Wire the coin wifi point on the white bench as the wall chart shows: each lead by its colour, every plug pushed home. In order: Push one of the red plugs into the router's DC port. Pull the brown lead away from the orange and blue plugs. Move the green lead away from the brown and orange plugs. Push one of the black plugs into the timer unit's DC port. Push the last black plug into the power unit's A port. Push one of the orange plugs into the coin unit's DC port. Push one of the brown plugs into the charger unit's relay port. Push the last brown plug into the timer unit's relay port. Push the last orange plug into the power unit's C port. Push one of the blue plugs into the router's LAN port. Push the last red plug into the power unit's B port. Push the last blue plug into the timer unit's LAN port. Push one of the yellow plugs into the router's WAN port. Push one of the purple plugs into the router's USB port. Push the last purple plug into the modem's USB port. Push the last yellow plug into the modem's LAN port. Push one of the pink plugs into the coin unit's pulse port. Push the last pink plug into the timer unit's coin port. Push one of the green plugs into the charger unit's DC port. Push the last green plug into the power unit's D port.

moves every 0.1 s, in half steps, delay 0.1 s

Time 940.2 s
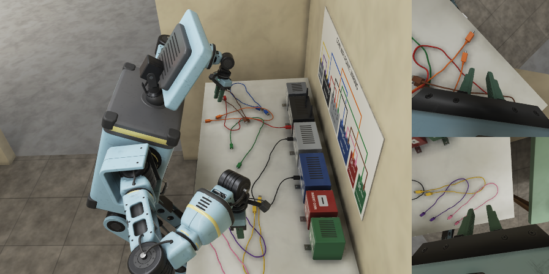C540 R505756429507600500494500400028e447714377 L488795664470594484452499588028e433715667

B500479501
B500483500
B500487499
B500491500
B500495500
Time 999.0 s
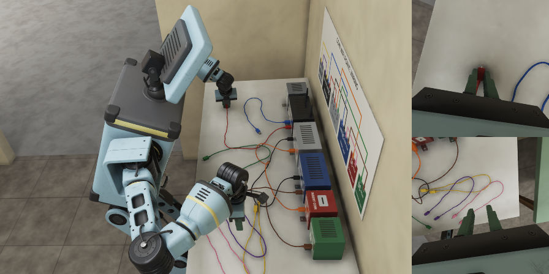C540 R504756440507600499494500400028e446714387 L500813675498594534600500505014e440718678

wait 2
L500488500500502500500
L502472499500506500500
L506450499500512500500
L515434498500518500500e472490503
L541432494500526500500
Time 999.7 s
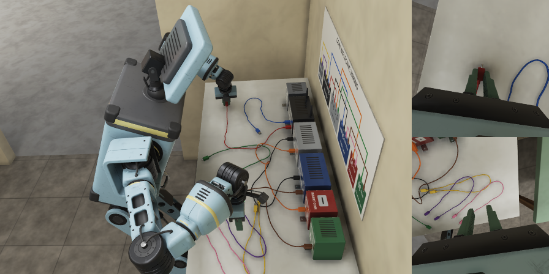C540 R505756440507600499494500400028e446714387 L501803675501594534600500496014e435715678

L569438487500532500500
L592444478501538502500
L604450468501542502500
L606452455500546500500
L602454441502548499500e570510489
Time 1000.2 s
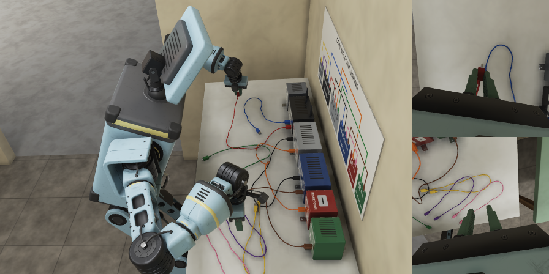C540 R505756440507600499494500400028e446715387 L523789669511594531594501465014e447719677

L590460425502548499500
L580464411499548498500
L561476396500546500500
L549480387500544500500
L542492382500544500500e565504473
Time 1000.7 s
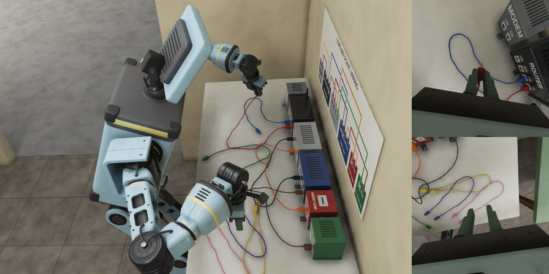C540 R505756440507600499494500400028e446714387 L544780646524594524569501428014e466722672

L536502381500542500500
L531514379500540500500
L526526380497538499500
L523540382497536499500
L518546385500534500500
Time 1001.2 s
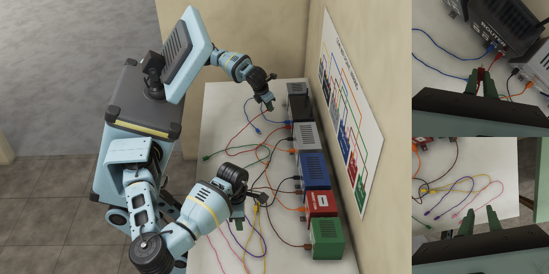C540 R504756440507600499494500400028e446714387 L553785611532594511534500406014e483726661

L514550387500532500500e558526445
L514552391500532500500e552524443
L517550411500528500500e544526448
L517550431500526500500e533526457
L526544457499522498500
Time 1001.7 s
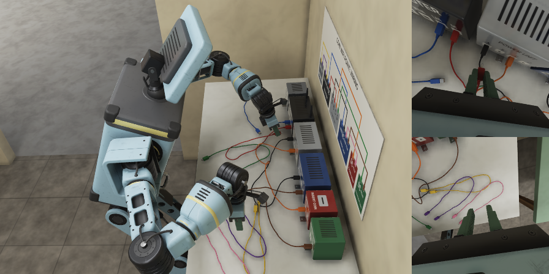C540 R505757440507600499494500400028e446714387 L557797586533594504509501400014e497733647

L532542476499520498500
L533532492500516500500
L528520497500510500500
L520510498
L511504498
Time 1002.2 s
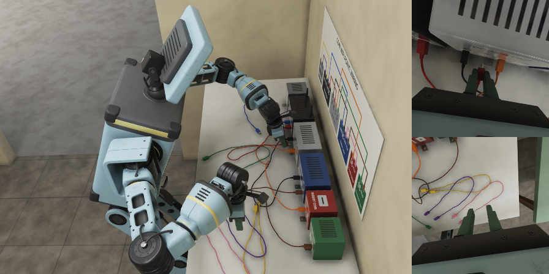C540 R505756440507600499494500400028e446714387 L565806581533594498495500400014e500737642

hold
hold
hold
L505498501499502498500
L511498503
L513500502501500497500
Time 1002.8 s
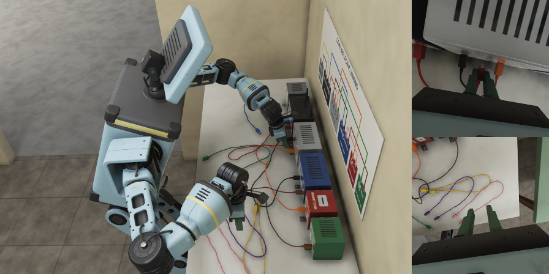C540 R504756440507600499494500400028e446714387 L567806582534594498494500400014e500737641

L516500500
L518500499
L521498499
L523500500
L525500499
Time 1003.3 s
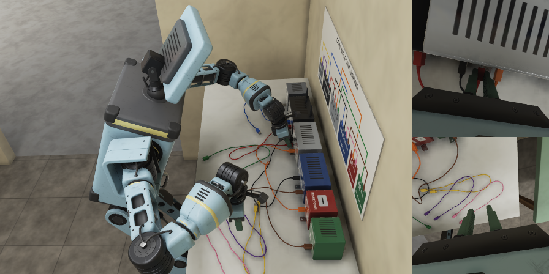C540 R504756440507600499494500400028e446714387 L569806581534594498494500400014e501737639

L523500500
hold
L507500500
L500500500
L498500501
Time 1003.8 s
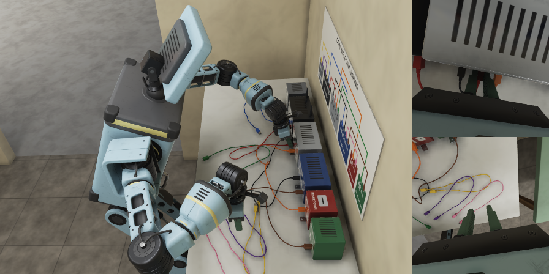C540 R504756440507600499494500400028e446714387 L570806581534594498494500400014e501737639

hold
hold
hold
L500500500500500500514
hold
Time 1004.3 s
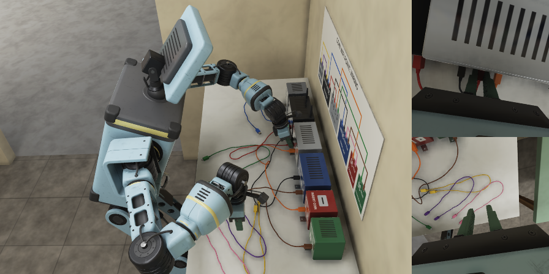C540 R505756440507600499494500400028e446714387 L570806581535594498494500400015e501737639

hold
hold
L498498501
L494488501
L489476502e497482511
L478460506500506500500
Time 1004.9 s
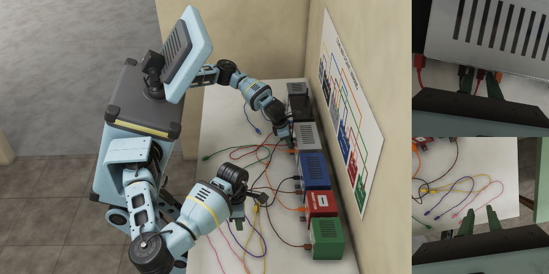C540 R505756440507600499494500400028e446714387 L569804582535594498494500400028e501736640

L464450517500514500500
L449458540500530500500
L442474563501548502500
L436490580501562502500
L431498588500568500500
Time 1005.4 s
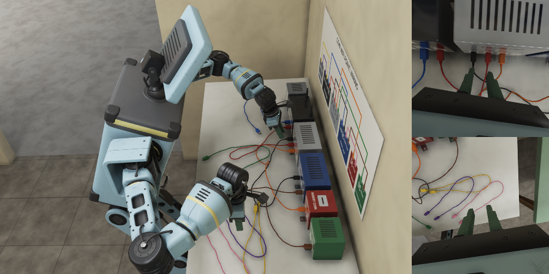C540 R504756440507600499494500400028e446714387 L556794594532594487461501408028e487729658

L432506589500570500500
L436512584501568502500
L443522573501562502500
L452528564503556501500
L465528547503542501500
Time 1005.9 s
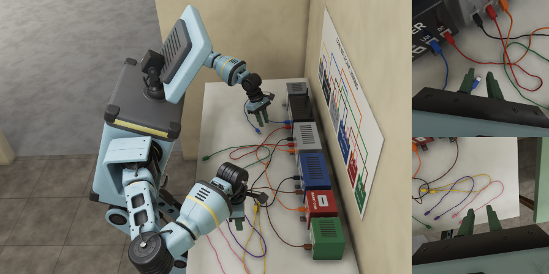C540 R504756440507600499494500400028e446714387 L540798614520594472419500442028e466726671

L479520531500528500500
L487514517500516500500
L493508509500508500500
L498504504
hold
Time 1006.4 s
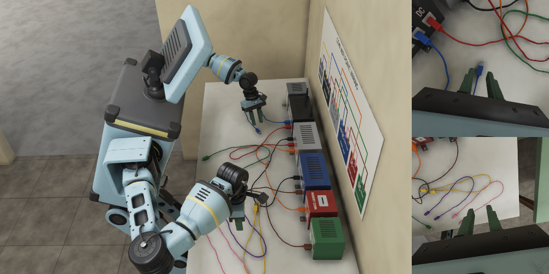C540 R504756440507600499494500400028e446714387 L536802620514594468409500459028e463726672

hold
L499512498501504502500
L499526498500506500500
L498540497500506500500e515506494
L499544498500504500500
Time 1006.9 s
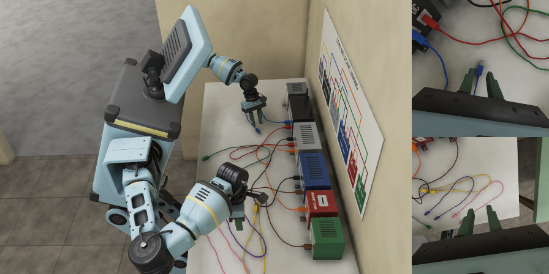C540 R504756440507600499494500400028e446714387 L536806619513594468408500461028e465727671

L502536499
L500526500500502500500
L500514500
L500508500
hold
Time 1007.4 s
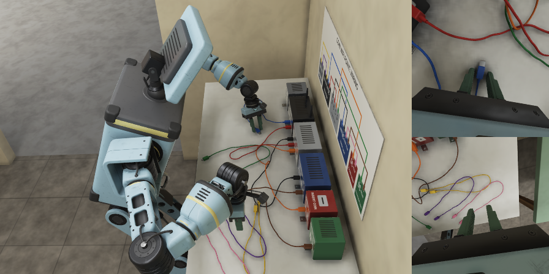C540 R504756440507600499494500400028e446714387 L536813619512594468407500463028e467729670

hold
L500500500500500500472
hold
hold
hold
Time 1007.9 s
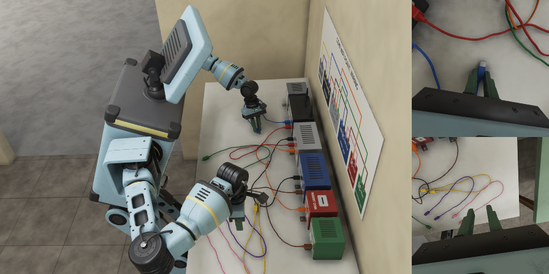C540 R504756440507600499494500400028e446714387 L536813619512594468407500463014e467729670

hold
hold
L500486500500496500500
L500468500500494500500
L502446499500490500500
L502428499500486500500
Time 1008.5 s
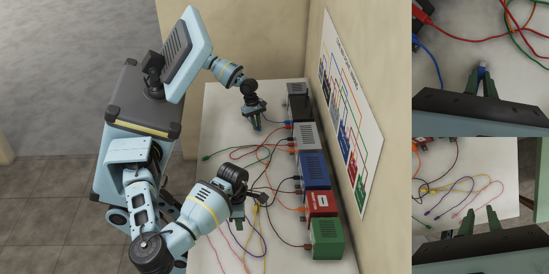C540 R504756440507600499494500400028e446714387 L536805619514594469409500458014e465727671

L503412501500484500500
L503400498500480500500
L505390492500476500500
L506382483500474500500
L510382466498470501500
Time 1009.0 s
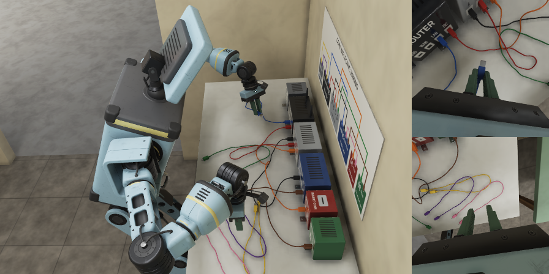C540 R504756440507600499494500400028e446714387 L537779618520594473419501441014e460720674

L510390447498466501500e534474487
L511414421498464501500e555476479
L511440398498464501500
L512474383499468503500
L513494378500470500500
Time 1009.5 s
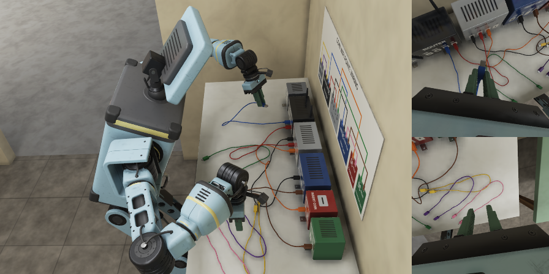C540 R504756440507600499494500400028e447715387 L540759596527594480441500419014e476715666

L516520379500472500500
L518536382498472501500
L521554390498474501500e583518416
L521568399499476498500e572524413
L525578409499478498500e560536413
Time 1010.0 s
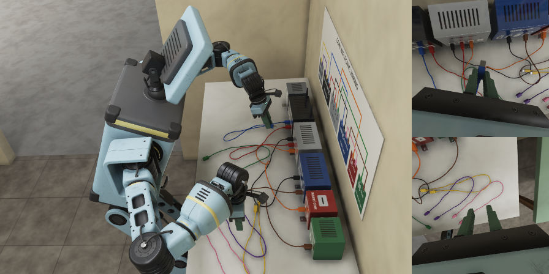C540 R505756440507600499494500400028e446714387 L546772562532594489465501406014e501719644

L524588416498480501500e549546415
L527592421498482501500e539552416
L526596426499482498500e532552416
L527584440499482498500
L527570456500484500500
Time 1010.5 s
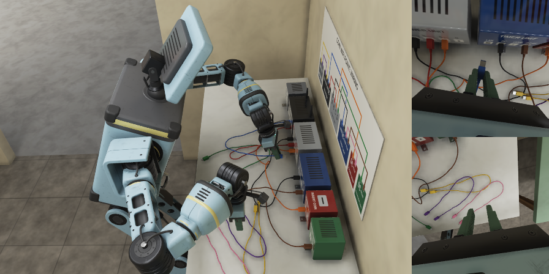C540 R505756440507600499494500400028e446714387 L552793544533594494481500402014e511732621

L531560474500484500500
L535552488499484498500
L536538497499486498500
L532524499500490500500
L521512499
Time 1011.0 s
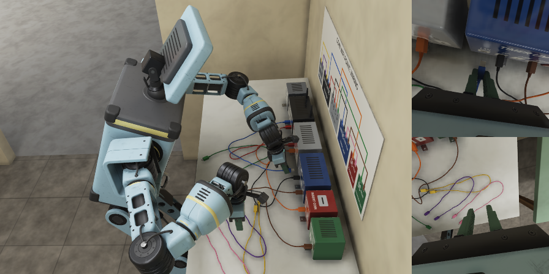C540 R505756440507600499494500400028e446714387 L561805540533594498494500400014e512739611

L512504500
hold
hold
hold
L504498502
L507498503
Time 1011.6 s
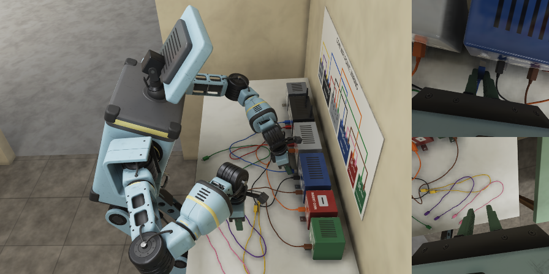C540 R504756440507600499494500400028e446714387 L562806540533594498494500400014e512739611

L511500503
L514500501
L520500498
L524500497e503492486
L528500500
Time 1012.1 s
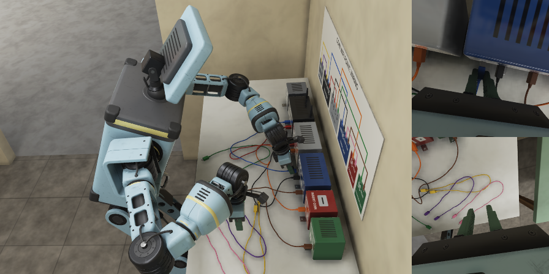C540 R504756440507600499494500400028e446714387 L566806540533594498494500400014e513739609

L530500499
L526500501
hold
L510500501
L501500502
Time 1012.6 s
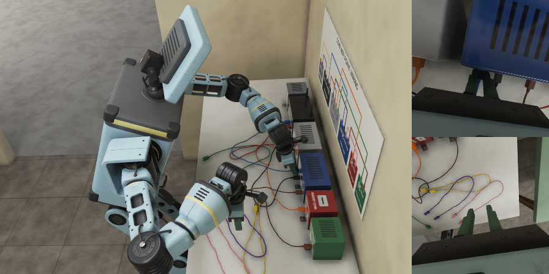C540 R504756440507600499494500400028e446714387 L567806540532595498494500400014e513738607

L499500503
hold
hold
L501498502500500500514
hold
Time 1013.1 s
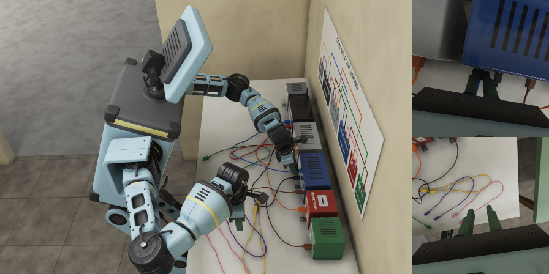C540 R505756440507600499494500400028e446714387 L567806540533594498494500400017e513739608

hold
hold
L497500499
L493490500
L486474499500498500493
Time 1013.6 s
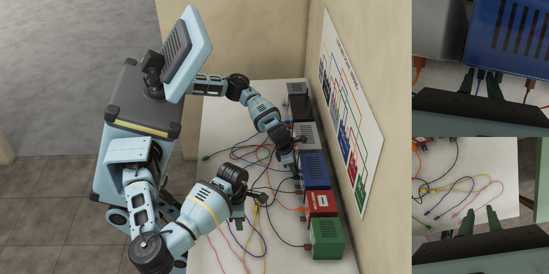C540 R504756440507600499494500400028e446714387 L567805540533594498494500400028e513738609

L474456495500490500500
L459446490501480502500
L446452479503460505500e510478478
L437464468502442508500e511486452
L433474461502430508500e508500435
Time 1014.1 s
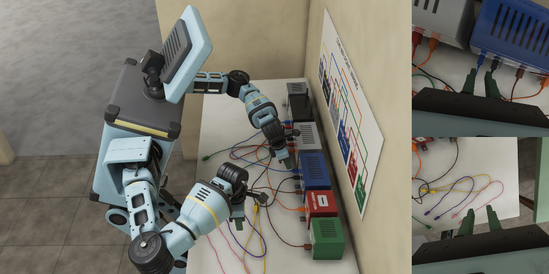C540 R504756440507600499494500400028e446714387 L557794537531595506516501401021e515734605

L431480458502424511500e504508428
L429490456502422511500e499514428
L431492455499422510500e498504434
L431500455497422511500e497500444
L433506458496422509500e492512451
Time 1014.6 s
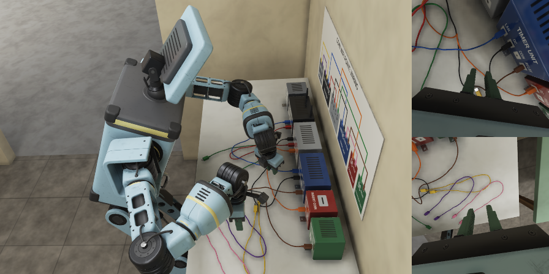C540 R504756440507600499494500400028e446714387 L538790526512597522576506435021e515735588

L440516461496428509500e489528462
L449520465495438508500
L464520475496456505500
L478514483498470501500
L488510491498482501500
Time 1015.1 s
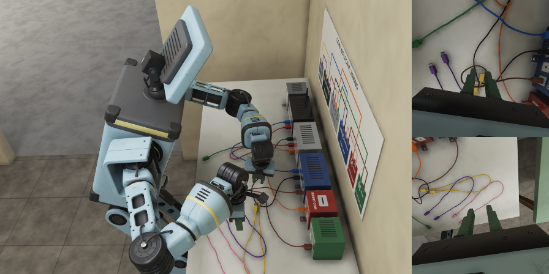C540 R504756440507600499494500400028e446714387 L525794517493598521598510484021e512742581

L495506496498492501500
L499502498
hold
hold
hold
B500498500
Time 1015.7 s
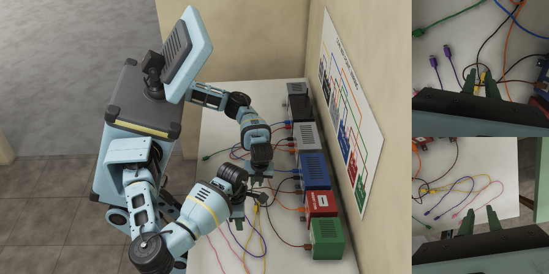C540 R504756440507600499494500400028e446714387 L523795516491598520599511490021e512743581

B500491500
B500483500
B500476500
B500472499
B500473499
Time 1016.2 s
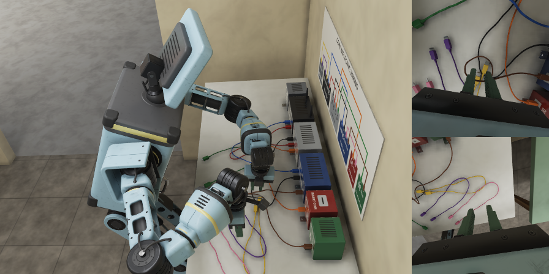C540 R504756430507600499494500400028e446714378 L523795506492598520599511490021e511743571

B500477500
B500484500
B500493500
hold
hold
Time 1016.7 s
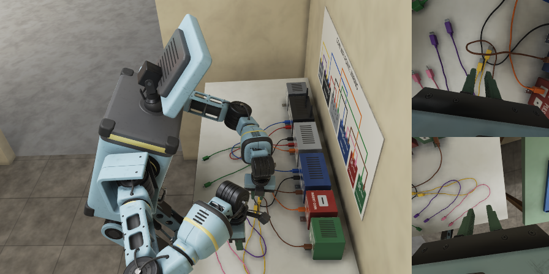C540 R504756422507600499494500400028e445714370 L523795499492598520599511490021e511743564

hold
hold
hold
hold
hold
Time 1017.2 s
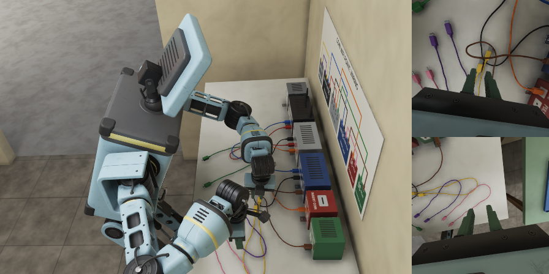C540 R504756423507600499494500400028e445714371 L523795499492598520599511490021e511743564

L499510498501502497500
L496524498499502494500
L492544495497504488500
L492558495498506485500
L493556497500504488500
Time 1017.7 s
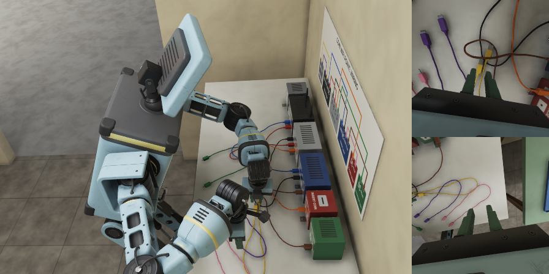C540 R504756423507600499494500400028e445714371 L521803498500598519599503487021e510747564

L496548498
L499534498499500498500
L500522500
L501512502
L500508500
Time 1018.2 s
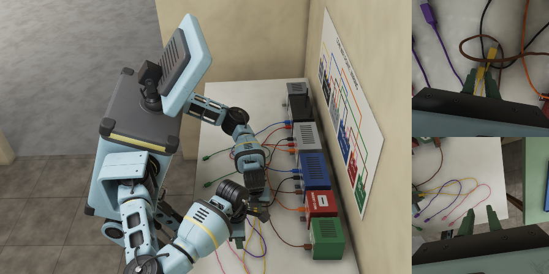C540 R504756423507600499494500400028e445714371 L521812498502598519599500486021e508751564

hold
hold
L500500500500500500479
hold
hold
hold
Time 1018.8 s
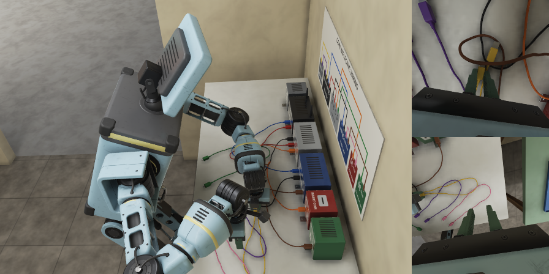C540 R504756423507600499494500400028e445714371 L521812498502598519599500486014e508751564

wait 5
L498500501
hold
hold
hold
L500486500500504500500e505486501
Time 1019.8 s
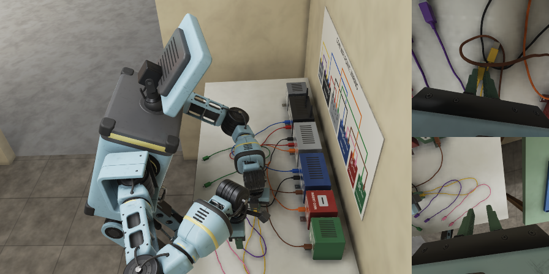C540 R504756423507600499494500400028e445714371 L521812498502598519599500486014e508751564

L500470500500506500500
L499450503500512500500
L496434509500520500500
L491420524500532500500
L484420544502542499500e522456549
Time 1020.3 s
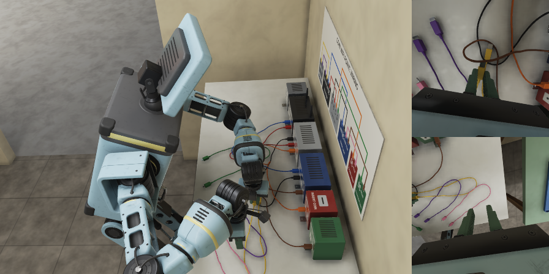C540 R504756423507600499494500400028e445714371 L520798500506598518595500470014e511744568

L487432573500548500500e520456577
L497448597501548502500
L511466612501540502500
L521482618503532501500
L529492620503524501500e477478621
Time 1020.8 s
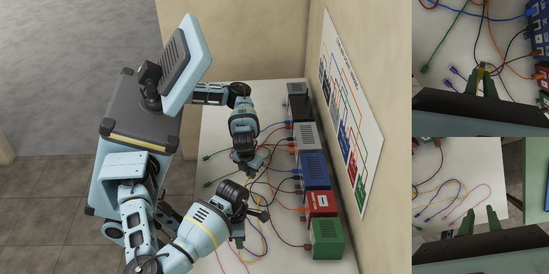C540 R504756423507600499494500400028e445714371 L521785529513598514575500434014e512736596

L534500619500520500500e467478620
L536504618500518500500
L536506618503518501500
L537504617502518499500
L536506616502516499500
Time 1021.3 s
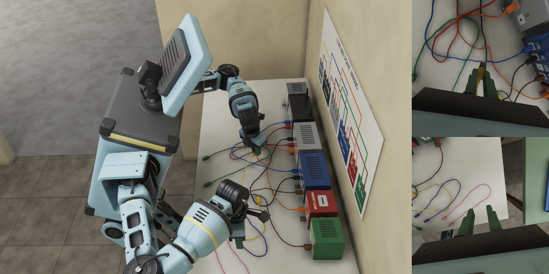C540 R504756423507600499494500400028e445714371 L530786558515598512564500423014e500731626

L536506616500516500500e437480582
L537506617500516500500e435478574
L539506616502518499500e436482564
L538506615502520499500e440486552
L539510616502520499500e443488545
